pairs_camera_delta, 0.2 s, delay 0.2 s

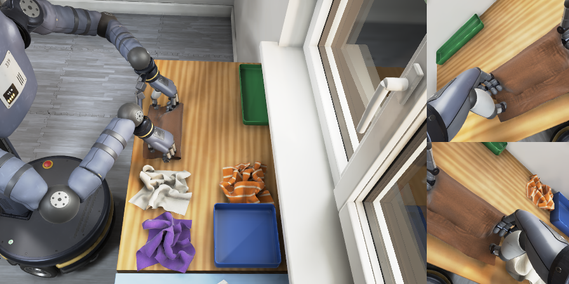R -181 29 1292, -24 54 81, 97 13 20, 25, tips 15 27 124, 22 67 125, 4 67 125, -13 67 122, -27 70 109. L -184 -125 1404, -24 62 75, -97 -13 -20, 26, tips 15 -26 124, 21 -67 125, 4 -67 126, -12 -68 122, -27 -70 109. Base. Camera 1846, 5 -59 -80

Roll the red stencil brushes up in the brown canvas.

R: position x=+13 y=+0 z=+1 rotation rx=+0.0 ry=+0.1 rz=+0.0 grip=+1 thumb thumb_x=+0 thumb_y=+0 thumb_z=+0 index index_x=-1 index_y=+2 index_z=+0 middle middle_x=+0 middle_y=+0 middle_z=+0 ring ring_x=+0 ring_y=+0 ring_z=+0 little little_x=+0 little_y=+0 little_z=+0 | L: position x=+13 y=+0 z=+2 grip=+1 thumb thumb_x=+0 thumb_y=+0 thumb_z=+0 index index_x=+0 index_y=-1 index_z=+1 middle middle_x=-1 middle_y=+0 middle_z=+0 ring ring_x=+0 ring_y=-1 ring_z=+0 little little_x=+0 little_y=+0 little_z=+0
